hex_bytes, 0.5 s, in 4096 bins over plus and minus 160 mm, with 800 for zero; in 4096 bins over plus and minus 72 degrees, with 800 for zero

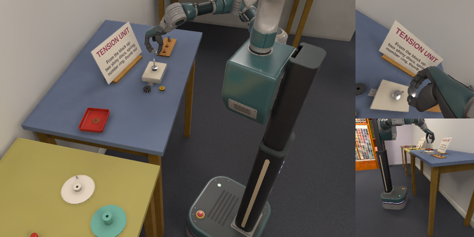R -95 789 1197, 0 100 0, -87 0 50, 25, tips 16 26 124, 24 65 125, 6 66 125, -9 41 59, -22 40 53. Base. Camera 1798, 1 72 69, 100 -1 0

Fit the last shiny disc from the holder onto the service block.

8937CD8E2800800800E65800800800800800800800800800800800800800800800800800800
